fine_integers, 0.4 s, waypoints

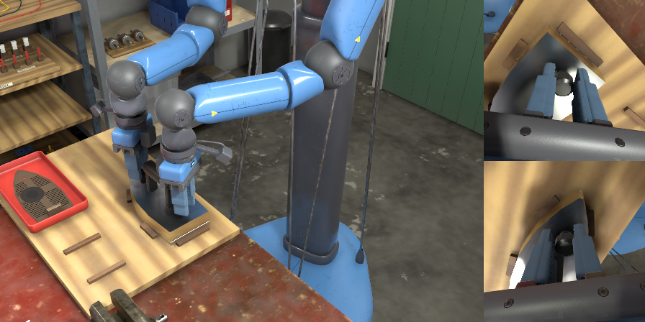R 421 -178 867, 0 0 -100, -97 -26 0, 23. L 458 -22 865, 0 1 -100, 97 25 1, 23. Base. Camera 1129 570 1623, -67 -45 -59, -55 84 -1
42134,-17797,86653,24888,-19143,50,2344,45767,-2183,86474,-19174,-24875,-115,2323,0,0,0

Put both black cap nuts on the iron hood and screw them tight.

41421,-17643,86619,14698,-27828,60,1535,46524,-2329,86431,-27725,-14726,-44,1455,-4,29,1
